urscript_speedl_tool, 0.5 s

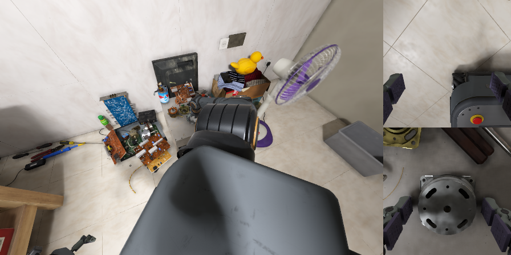R 24 772 622, -5 98 21, 97 0 22, 90. L -426 696 -129, 0 100 0, 39 0 92, 106. Camera 787, 0 82 57, 100 0 0

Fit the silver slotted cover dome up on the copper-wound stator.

speedl(in_tool([0.000, -0.001, -0.001, 0.00, 0.00, 0.00]), a=5) # right
rq_move(168) # right
speedl(in_tool([0.000, 0.000, 0.000, 0.00, 0.00, 0.00]), a=5) # left
rq_move(0) # left
